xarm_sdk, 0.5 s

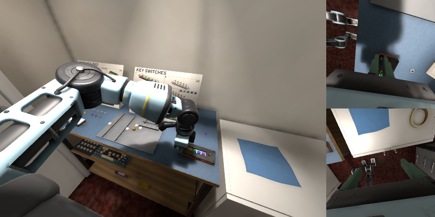R 414 -378 198, 0 0 -100, 0 -100 0, 110. L 488 42 33, -1 0 -100, 100 0 -1, 12. Base. Camera 195 28 469, 76 25 -60, 32 -95 0
right.set_servo_cartesian([414.2, -377.6, 198.4, 180.0, 0.2, 0.0])
right.set_gripper_position(850)
left.set_servo_cartesian([488.0, 42.1, 33.4, -179.7, -0.1, 90.1])
left.set_gripper_position(90)
base.move(0.0, 0.0, 0.0)

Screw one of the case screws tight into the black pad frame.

right.set_servo_cartesian([414.6, -377.5, 200.4, 180.0, 0.0, 0.0])
left.set_servo_cartesian([489.3, 42.4, 35.0, -180.0, 0.0, 90.1])
left.set_gripper_position(0)
base.move(-0.1, 0.1, 0.0)
